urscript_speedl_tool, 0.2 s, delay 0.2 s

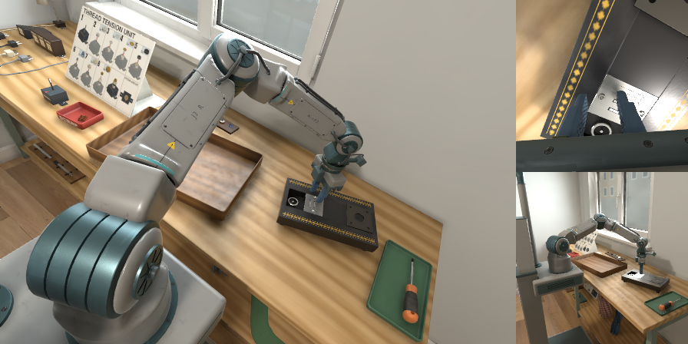R 300 592 548, 0 100 0, 29 0 -96, 35. Base. Camera 662, 13 69 71, 98 -18 0

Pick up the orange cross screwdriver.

speedl(in_tool([0.000, -0.001, -0.012, 0.00, 0.00, -1.74]), a=5)
rq_move(173)
set_base([0.000, 0.000, 0.00])
